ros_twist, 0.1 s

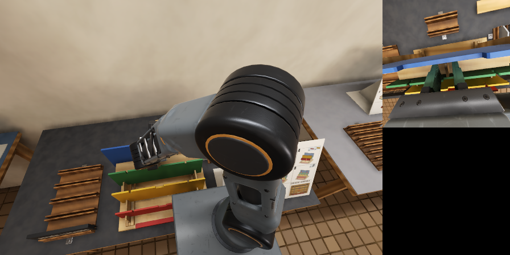R 321 243 261, 43 1 -91, 1 -100 0, 26. Base. Camera 12 155 848, 57 -10 -81, -17 -99 0

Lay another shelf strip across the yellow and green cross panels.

twist: {linear: {x: 0.001, y: -0.002, z: 0.201}, angular: {x: 0.00, y: 0.00, z: 0.00}}
gripper: {position: 0.026}
cmd_vel: {linear: {x: 0.000, y: 0.000}, angular: {z: 0.00}}
